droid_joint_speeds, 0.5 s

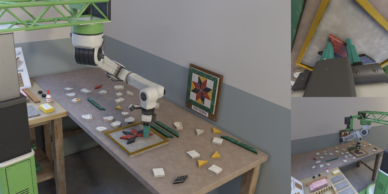R joints -35 62 111 120 -56 -88 -40, 575 -172 37, 0 0 -100, -78 -62 0, 33. Torso joints 499. Base. Camera -487 -1238 897, 64 66 -40, 73 -68 5

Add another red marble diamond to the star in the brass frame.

[-0.01, -0.01, 0.03, -0.02, 0.02, 0.02, 0.01, 1.00, 0.000, 0.000, 0.000, 0.000]
